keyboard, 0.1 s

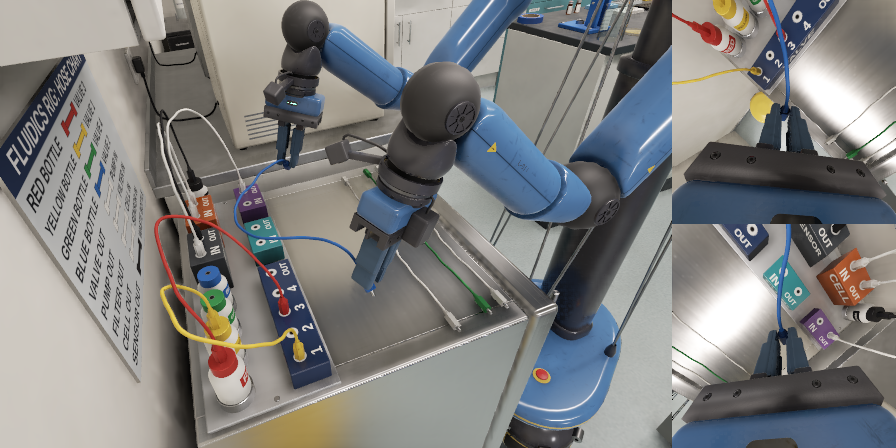R -113 352 657, -25 96 -14, -96 -22 17, 13. L 18 362 359, -33 94 -7, 60 26 75, 13. Base. Camera 517, -4 62 79, 100 7 0

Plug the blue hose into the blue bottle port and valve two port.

R> a2 r8 s17 k4 e2 j1 x13 L> a6 r8 s2 i3 q2 j2 x13
